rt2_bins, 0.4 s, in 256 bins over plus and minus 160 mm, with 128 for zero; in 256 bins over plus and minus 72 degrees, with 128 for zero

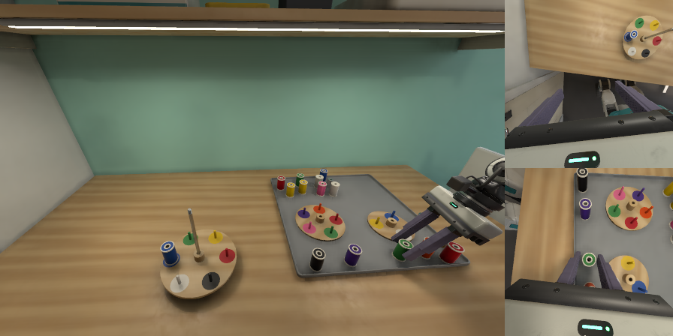R 329 -514 45, 20 43 -88, 91 -42 0, 42. L 370 269 297, 0 0 -100, 0 -100 0, 128. Base. Head -20 30. Camera 155 -31 472, 81 -29 -50, -34 -94 0

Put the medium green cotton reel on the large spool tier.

0 128 128 124 128 128 128 208 128 128 128 128 128 128 0 128 128 128 128 128
